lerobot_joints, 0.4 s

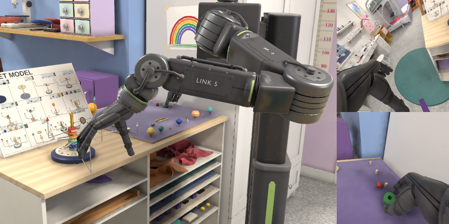R joints -29 43 31 83 22 -43 82, 322 -674 27, 44 3 -90, 7 -100 0, 20, tips 12 16 104, 13 61 106, 5 36 62, -8 34 56, -18 33 50. L joints 115 134 -113 134 66 -62 14, 286 470 217, 0 0 -100, -99 -17 0, 81, tips 13 10 103, 18 -89 104, 3 -90 105, -11 -90 102, -24 -88 86. Torso joints 810. Base. Camera 57 1223 525, 13 -95 -27, -99 -14 2
{"right_j1.pos": -29.4, "right_j2.pos": 43.3, "right_j3.pos": 31.3, "right_j4.pos": 83.1, "right_j5.pos": 22.3, "right_j6.pos": -42.6, "right_j7.pos": 82.0, "right_grip.pos": 25, "right_thumb_x.pos": 12.4, "right_thumb_y.pos": 15.9, "right_thumb_z.pos": 104.5, "right_index_x.pos": 12.8, "right_index_y.pos": 61.4, "right_index_z.pos": 105.8, "right_middle_x.pos": 4.8, "right_middle_y.pos": 36.2, "right_middle_z.pos": 62.1, "right_ring_x.pos": -8.1, "right_ring_y.pos": 33.6, "right_ring_z.pos": 55.7, "right_little_x.pos": -17.5, "right_little_y.pos": 33.1, "right_little_z.pos": 50.1, "left_j1.pos": 114.7, "left_j2.pos": 134.3, "left_j3.pos": -113.0, "left_j4.pos": 134.2, "left_j5.pos": 66.1, "left_j6.pos": -62.1, "left_j7.pos": 13.6, "left_grip.pos": 100, "left_thumb_x.pos": 12.7, "left_thumb_y.pos": 10.3, "left_thumb_z.pos": 103.3, "left_index_x.pos": 17.7, "left_index_y.pos": -89.1, "left_index_z.pos": 104.2, "left_middle_x.pos": 3.3, "left_middle_y.pos": -89.6, "left_middle_z.pos": 105.2, "left_ring_x.pos": -10.5, "left_ring_y.pos": -90.1, "left_ring_z.pos": 102.1, "left_little_x.pos": -23.7, "left_little_y.pos": -87.9, "left_little_z.pos": 85.7, "t1.pos": 809.9, "forward.pos": 0.0, "left.pos": 0.0, "turn_left.pos": 0.0}

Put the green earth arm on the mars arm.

{"right_j1.pos": -28.5, "right_j2.pos": 42.9, "right_j3.pos": 30.6, "right_j4.pos": 82.1, "right_j5.pos": 21.6, "right_j6.pos": -42.0, "right_j7.pos": 82.0, "right_grip.pos": 1, "right_thumb_x.pos": 12.4, "right_thumb_y.pos": 22.2, "right_thumb_z.pos": 104.5, "right_index_x.pos": 12.8, "right_index_y.pos": 55.6, "right_index_z.pos": 104.9, "right_middle_x.pos": 4.7, "right_middle_y.pos": 36.6, "right_middle_z.pos": 61.5, "right_ring_x.pos": -8.1, "right_ring_y.pos": 33.6, "right_ring_z.pos": 55.0, "right_little_x.pos": -17.3, "right_little_y.pos": 33.1, "right_little_z.pos": 50.2, "left_j1.pos": 114.7, "left_j2.pos": 134.3, "left_j3.pos": -113.0, "left_j4.pos": 134.2, "left_j5.pos": 66.1, "left_j6.pos": -62.1, "left_j7.pos": 13.6, "left_grip.pos": 100, "left_thumb_x.pos": 12.7, "left_thumb_y.pos": 10.3, "left_thumb_z.pos": 103.3, "left_index_x.pos": 17.7, "left_index_y.pos": -89.1, "left_index_z.pos": 104.2, "left_middle_x.pos": 3.3, "left_middle_y.pos": -89.6, "left_middle_z.pos": 105.2, "left_ring_x.pos": -10.5, "left_ring_y.pos": -90.1, "left_ring_z.pos": 102.1, "left_little_x.pos": -23.7, "left_little_y.pos": -87.9, "left_little_z.pos": 85.7, "t1.pos": 809.9, "forward.pos": 0.1, "left.pos": 0.1, "turn_left.pos": 0.0}
